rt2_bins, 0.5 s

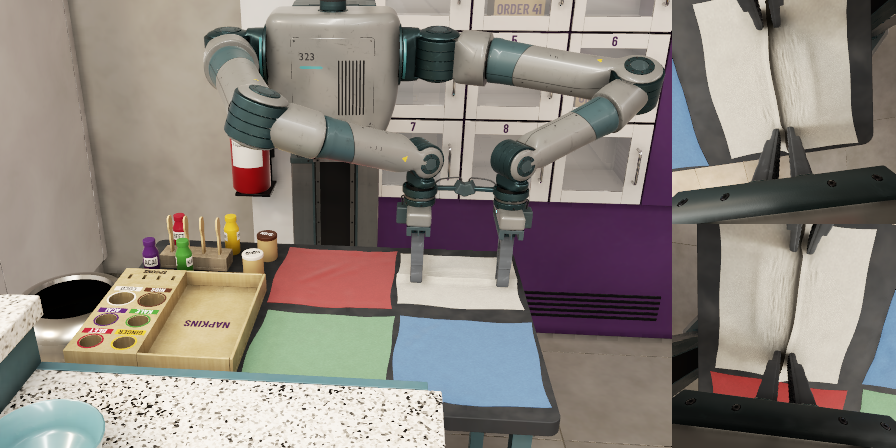R 396 182 13, 0 0 -100, 100 -10 0, 13. L 415 359 13, 1 0 -100, -100 9 -1, 13. Base. Camera 1724 40 731, -91 -2 -41, -2 100 -1

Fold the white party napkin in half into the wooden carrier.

0 127 129 128 128 128 128 239 128 129 128 127 127 128 239 128 128 128
